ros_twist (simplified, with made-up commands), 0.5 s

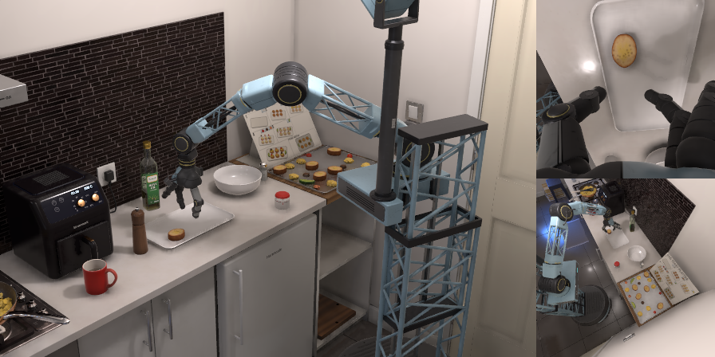R 496 682 110, 1 1 -100, 98 18 1, 66, tips 0 -46 175, 30 125 157, 0 44 178, -30 124 157. Camera -1779 1578 1354, 80 -43 -42, -48 -88 0

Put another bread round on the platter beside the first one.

twist: {linear: {x: 0.057, y: -0.227, z: 0.059}, angular: {x: 0.00, y: 0.01, z: -0.18}}
gripper: {position: 0.067}
thumb: {thumb_x: 0.000, thumb_y: 0.000, thumb_z: 0.000}
index: {index_x: 0.000, index_y: 0.000, index_z: 0.000}
middle: {middle_x: 0.000, middle_y: 0.000, middle_z: 0.000}
ring: {ring_x: 0.000, ring_y: 0.000, ring_z: 0.000}
